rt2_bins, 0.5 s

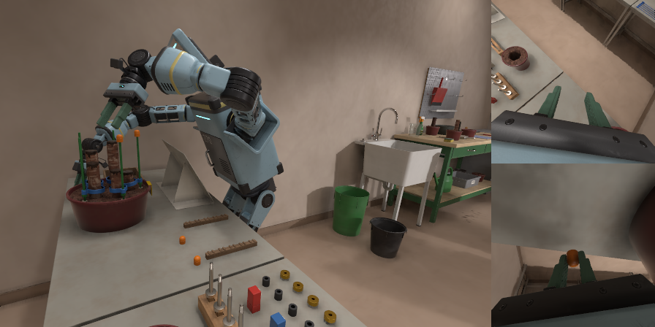R 679 -244 835, 36 21 -91, -50 87 0, 21. L 560 363 1206, 53 37 -76, 56 -83 -1, 46. Base. Camera 607 1177 1301, -49 -83 -25, -87 50 4

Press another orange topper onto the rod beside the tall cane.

0 118 153 187 128 127 151 254 128 128 128 128 128 128 149 128 128 128
